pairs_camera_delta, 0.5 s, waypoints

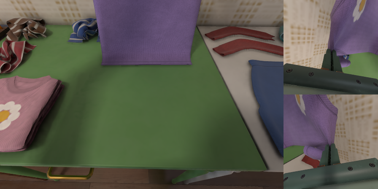R 154 -373 279, 0 -15 99, 0 -99 -15, 4. L -117 -374 279, 2 -15 99, 0 99 15, 3. Base. Head 0 52. Camera 1113, 0 -61 -79

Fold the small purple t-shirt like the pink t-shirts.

R: position x=+4 y=-61 z=-53 rotation rx=+14.8 ry=+0.3 rz=-0.3 grip=-1 | L: position x=+5 y=-60 z=-53 rotation rx=+14.6 ry=-0.2 rz=-0.3 grip=-1 | base forward=+0 left=+0 turn_left=+0.0
